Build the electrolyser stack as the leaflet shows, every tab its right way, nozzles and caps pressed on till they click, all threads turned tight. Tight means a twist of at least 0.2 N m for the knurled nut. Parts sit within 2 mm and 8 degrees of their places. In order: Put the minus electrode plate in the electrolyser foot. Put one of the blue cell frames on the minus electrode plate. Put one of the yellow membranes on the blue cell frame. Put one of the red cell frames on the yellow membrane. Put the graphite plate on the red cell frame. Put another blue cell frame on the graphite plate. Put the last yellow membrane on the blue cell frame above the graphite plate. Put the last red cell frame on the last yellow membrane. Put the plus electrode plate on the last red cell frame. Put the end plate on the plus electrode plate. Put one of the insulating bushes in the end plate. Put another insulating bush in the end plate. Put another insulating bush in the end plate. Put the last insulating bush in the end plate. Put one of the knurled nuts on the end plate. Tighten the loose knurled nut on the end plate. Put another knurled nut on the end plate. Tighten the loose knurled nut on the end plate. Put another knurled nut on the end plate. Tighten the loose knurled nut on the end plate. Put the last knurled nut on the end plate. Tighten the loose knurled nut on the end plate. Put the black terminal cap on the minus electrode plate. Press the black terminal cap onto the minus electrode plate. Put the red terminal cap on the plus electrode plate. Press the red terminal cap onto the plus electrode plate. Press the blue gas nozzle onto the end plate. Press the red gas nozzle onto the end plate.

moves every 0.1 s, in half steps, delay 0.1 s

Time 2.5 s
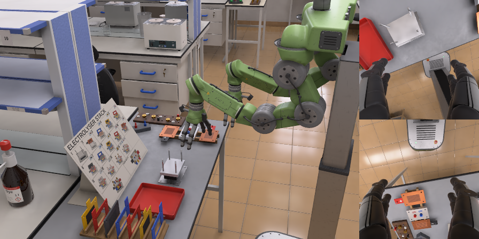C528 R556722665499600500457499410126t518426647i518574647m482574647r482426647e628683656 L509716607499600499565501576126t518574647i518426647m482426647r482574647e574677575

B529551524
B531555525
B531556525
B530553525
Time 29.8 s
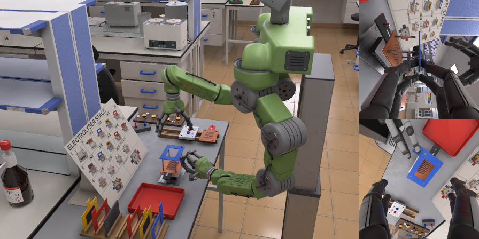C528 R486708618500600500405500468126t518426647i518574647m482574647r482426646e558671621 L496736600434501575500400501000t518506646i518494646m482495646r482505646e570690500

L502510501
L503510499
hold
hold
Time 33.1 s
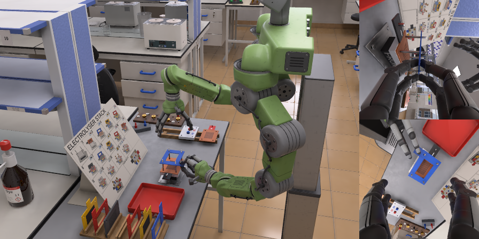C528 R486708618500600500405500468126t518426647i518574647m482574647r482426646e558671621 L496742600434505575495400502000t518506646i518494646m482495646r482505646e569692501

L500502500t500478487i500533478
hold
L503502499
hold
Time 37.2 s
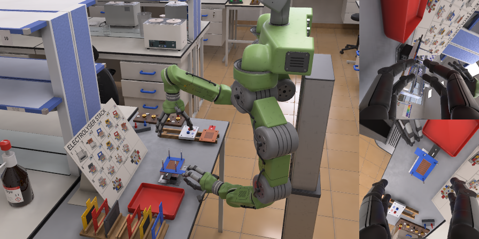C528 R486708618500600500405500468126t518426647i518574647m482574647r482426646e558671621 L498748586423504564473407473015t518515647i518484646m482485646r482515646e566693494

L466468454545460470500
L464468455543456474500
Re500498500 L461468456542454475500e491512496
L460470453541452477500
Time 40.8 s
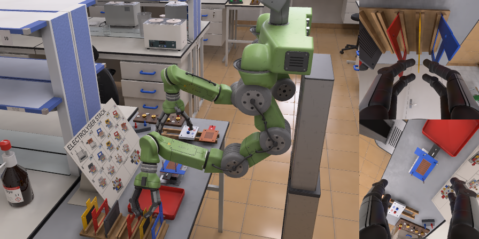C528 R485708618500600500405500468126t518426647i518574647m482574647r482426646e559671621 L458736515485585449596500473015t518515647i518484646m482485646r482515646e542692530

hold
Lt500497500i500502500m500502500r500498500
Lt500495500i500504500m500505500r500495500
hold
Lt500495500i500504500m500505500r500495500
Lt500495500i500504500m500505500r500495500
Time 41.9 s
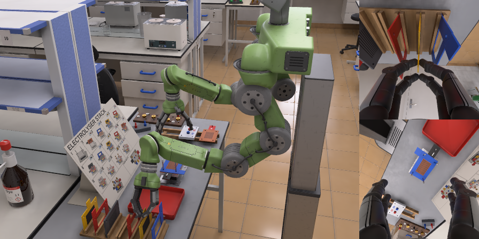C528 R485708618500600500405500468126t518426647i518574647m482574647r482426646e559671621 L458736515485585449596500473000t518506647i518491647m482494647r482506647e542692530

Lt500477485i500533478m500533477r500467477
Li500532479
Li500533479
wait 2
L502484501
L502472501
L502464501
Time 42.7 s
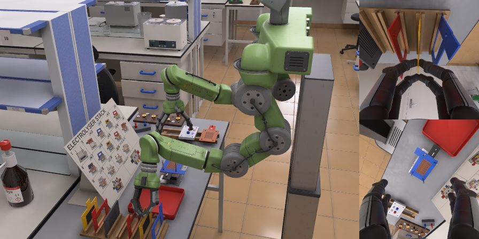C528 R485708618500600500405500468126t518426647i518574647m482574647r482426646e559671621 L457734515485585449596501472000t518504645i518492645m482495646r482505646e541691530

L504462500
L505456504493498501500
L505452509483500503500
L506460520467500509500
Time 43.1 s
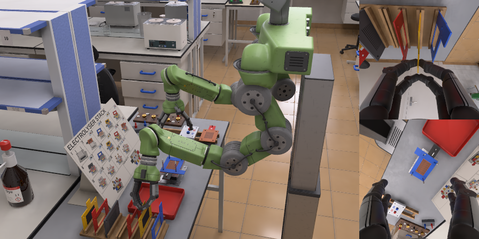C528 R485708618500600500405500468126t518426647i518574647m482574647r482426646e559671621 L458727515485584448596500473000t518504645i518492645m482495645r482505646e541689530

L510474531450502512500
L513486539440506516500
L515490544435510516500
L517494550437516517500
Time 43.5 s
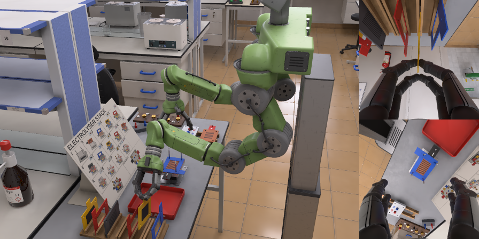C528 R485708618500600500405500468126t518426647i518574647m482574647r482426646e559671621 L459720520477561424596499471000t518504645i518492645m482495645r482505646e542691533

L517496554438522515500
L520500558440528512500
L522502561441536508500
L527504565446542502500
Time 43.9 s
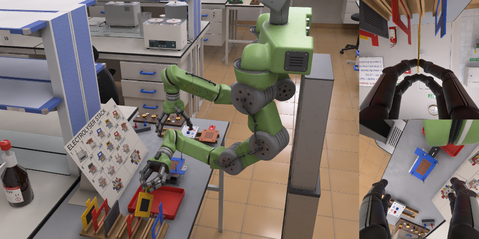C528 R485708618500600500405500468126t518426647i518574647m482574647r482426646e559671621 L462718533457514411589492455000t518504645i518492645m482495645r482505645e545696536

L530506564450546494500
L532508563451546491500
L534512560453546487500
L535514558452546484500
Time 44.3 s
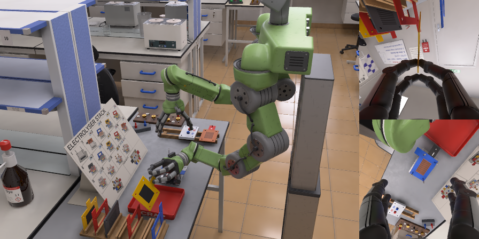C528 R486708618500600500405500468126t518426647i518574647m482574647r482426646e559671621 L467718546433489427573472438000t518504645i518492645m482495645r482505645e550697533

L538514557452548484500
L542514557452548484500
L545516554453550487500
L547516555454550490500
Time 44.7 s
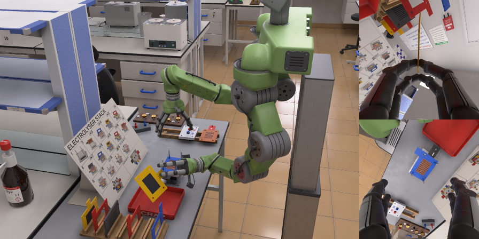C528 R486708618500600500405500468126t518426647i518574647m482574647r482426646e559671621 L474721560411478460545442432000t518504645i518492645m482495645r482505645e555696524

L548516553454550490500
L548516553453552492500
L550516554452552493500
L551516557453552496500
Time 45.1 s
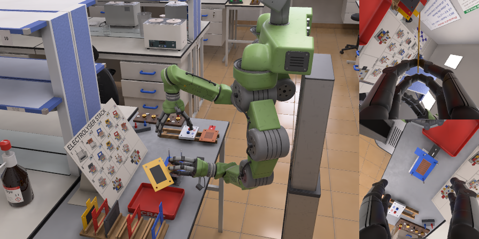C528 R486708618500600500405500468126t518426647i518574647m482574647r482426646e558671621 L484724573402478502517419444000t518504645i518492645m482495645r482505645e557692511

L553516557455552497500e498472448
L553518562454552499500
L553518566454552503500
L548520573459550508500
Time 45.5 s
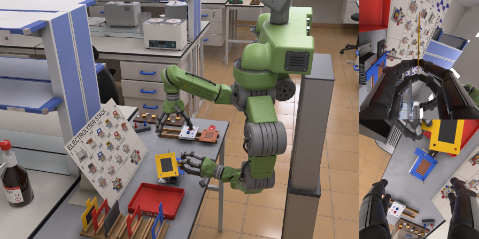C528 R485708618500600500405500468126t518426647i518574647m482574647r482426646e559671621 L495728587411488543499404471000t518504645i518492645m482495645r482505645e556687501

L542522572464546507500
L530518560472534507500
L517512543482522505500
L507506523490512502500
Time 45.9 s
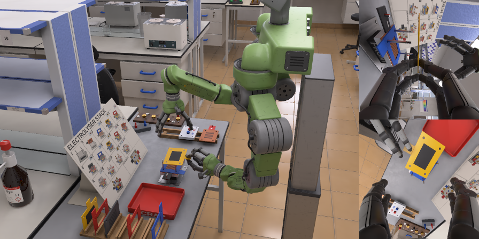C528 R486708618500600500405500468126t518426647i518574647m482574647r482426646e559671621 L504733603430498571500400498000t518504645i518492645m482495645r482505645e558684502

hold
hold
hold
Le510536469
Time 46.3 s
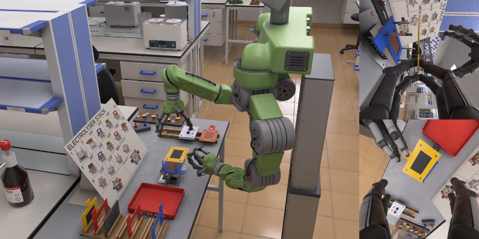C528 R485708618500600500405500468126t518426647i518574647m482574647r482426646e559671621 L504734605433500574500400501000t518504645i518492645m482495645r482505645e559684502

L502498501
hold
L501498503
L493500510501500498500
Re500498500 L483500518e509520509
Re500496500 L477502525501500498500e510528511
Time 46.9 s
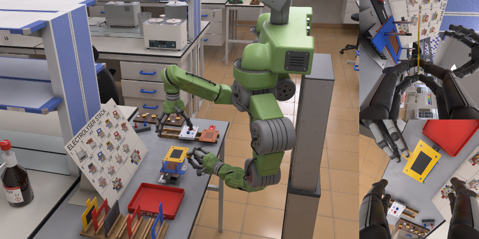C528 R486708618500600500405500468126t518426647i518574647m482574647r482426646e559671621 L504734606433501574500400501000t518504645i518492645m482495645r482505645e559684502

L477502525501502498500e508524517
L485508517e503516517
Re500500500 L495514506e500514509
L502512501500500500500
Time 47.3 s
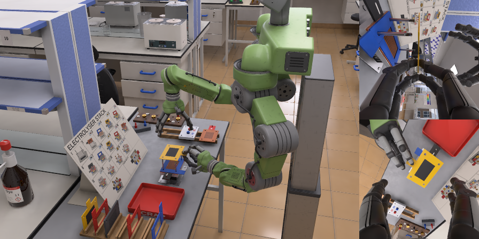C528 R486708618500600500405500468126t518426647i518574647m482574647r482426646e559671621 L499735611433501574499400500000t518504645i518492645m482495645r482505645e561689505

L503510499t500479488
L503508499
L502508501
hold
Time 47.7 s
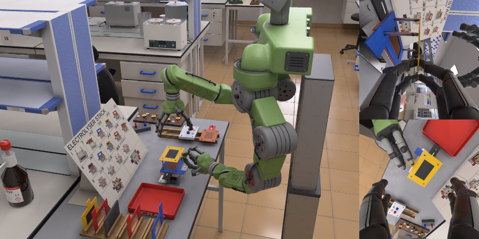C528 R486708618500600500405500468126t518426647i518574647m482574647r482426646e559670621 L499738611433501574499400500000t518504646i518492645m482495645r482505645e561691506

hold
hold
L500504500
hold
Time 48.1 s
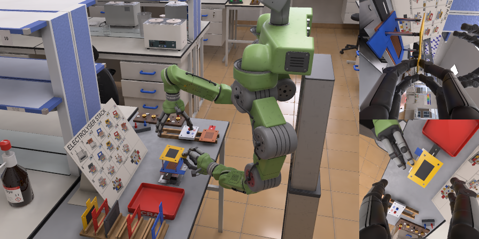C528 R486708618500600500405500468126t518426647i518574647m482574647r482426646e559670621 L499738611433501574499400500000t518504646i518492645m482495645r482505645e561691506

L500504500
L500500500
hold
L503498499
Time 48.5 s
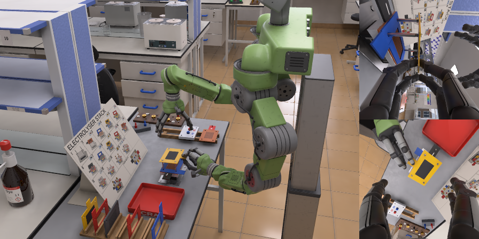C528 R486708618500600500405500468126t518426647i518574647m482574647r482426646e559670621 L499739611433501574499400500000t518504646i518492645m482495645r482505645e561692507

L503498497
hold
L504498502
hold
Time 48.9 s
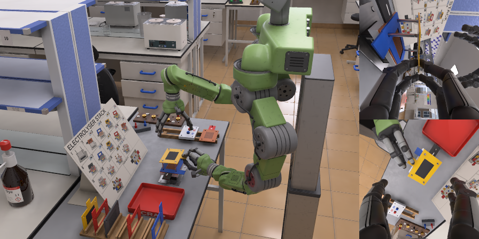C528 R486708618500600500405500468126t518426647i518574647m482574647r482426646e559670621 L499739610433501574499400500000t518504646i518492645m482495645r482505645e561691506

L503500503
hold
L502498501
L500498500
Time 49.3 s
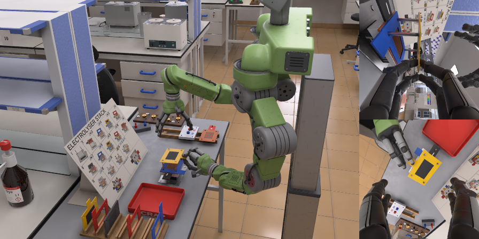C528 R485708618500600500405500468126t518426647i518574647m482574647r482426646e559670621 L499739611433501574499400500000t518504646i518492645m482495645r482505645e561692506

hold
hold
hold
L503502499505500504500
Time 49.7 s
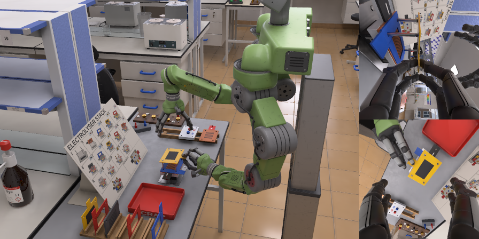C528 R486708618500600500405500468126t518426647i518574647m482574647r482426646e559670621 L499739611433501574499400500000t518504646i518492645m482495645r482505645e561692506

L503506499508500506500
L503506499
L503506499
L503506499
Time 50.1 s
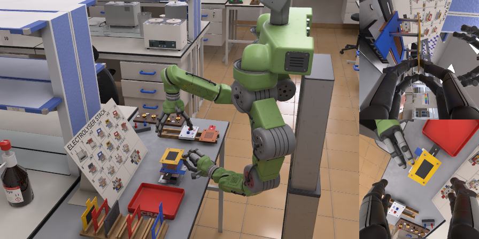C528 R485708618500600500405500468126t518426647i518574647m482574647r482426646e559670621 L499740611433497574501400496000t518504646i518492645m482495645r482505645e560694507

L502506501
L502504501
L503502499
hold
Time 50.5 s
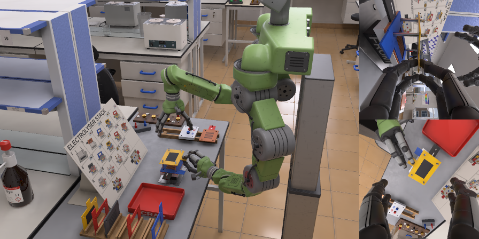C528 R486708618500600500405500468126t518426647i518574647m482574647r482426646e559670621 L499741611433497574501400496000t518504646i518492645m482495645r482505645e560694508

L503500499
L502502501
hold
L502502501
hold
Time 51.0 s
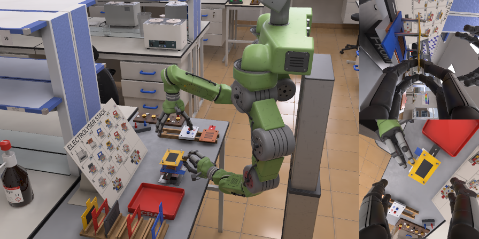C528 R486708618500600500405500468126t518426647i518574647m482574647r482426646e559670621 L499742611433497574501400496000t518504646i518492645m482495645r482505645e560694508

L500500500
hold
hold
hold
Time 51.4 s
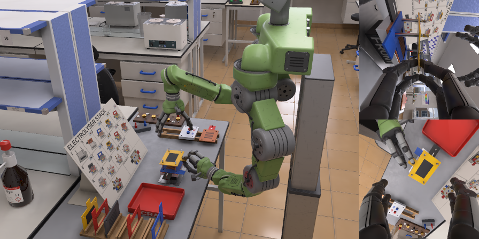C528 R486708618500600500405500468126t518426647i518574647m482574647r482426646e559670621 L499742611433497574501400496000t518504646i518492645m482495645r482505645e560695508

L503510499
L503520499
L502524501
L502524501
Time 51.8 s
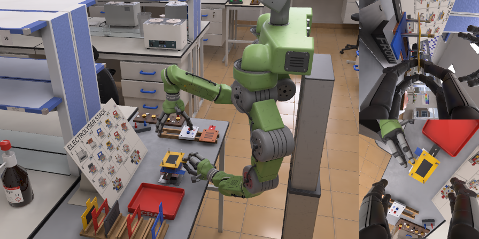C528 R486708618500600500405500468126t518426647i518574647m482574647r482426646e559670621 L499745611433497574501400496000t518504646i518492645m482495645r482505645e559696510

L503526499
L503524499
L502518501
L502514501
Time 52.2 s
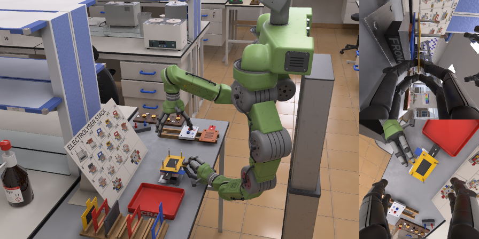C528 R485708618500600500405500468126t518426647i518574647m482574647r482426646e559670621 L499750611433497574501400496000t518504646i518492645m482495645r482505645e559698512

hold
L503502499
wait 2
Lt500488494i500518491m500517491r500483491
Lt501500500i500501500m500501500r500499500
Lt500501500i500499500m500499500r500501500
Lt500501500i500499500m500499500r500501500
Lt500501499i500499499m500499499r500501499
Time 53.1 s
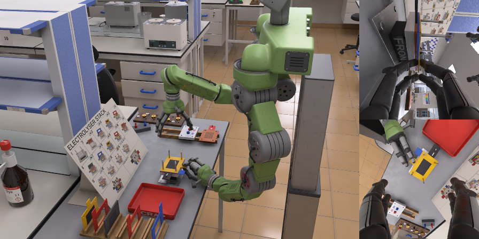C528 R486708618500600500405500468126t518426647i518574647m482574647r482426646e559670621 L499752611433497574501400496001t518507647i518490646m482493646r482507646e558699513

L502500501t500502499i500498499m500498499r500502499
Lt500509500i500492500m500493500r500507500
Li500492501r500507501
Lt500506501i500495501m500494501r500506501
Li500500501
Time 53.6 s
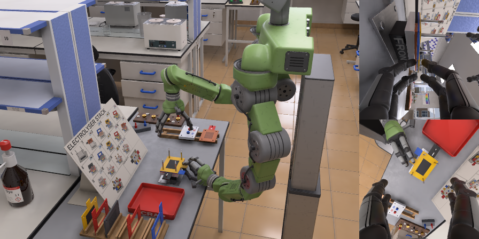C528 R485708618500600500405500468126t518426647i518574647m482574647r482426646e559670621 L499752611433497574501400496015t519515646i518483646m482487646r482513646e558699513

L503498499
L503498497r500501500
L508500493m500499500
L513500486
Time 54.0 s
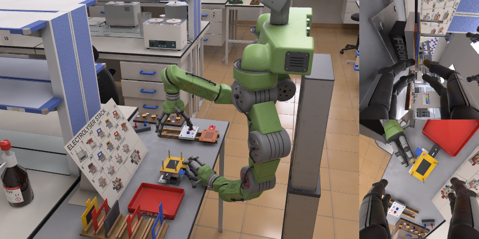C528 R486708618500600500405500468126t518426647i518574647m482574647r482426646e559670621 L499751610433497574501400496016t519516647i518484647m482485646r482515647e558699513

L519498478501498498500
L525496470504498495500
L523488455516496485500
L511476443530490470500
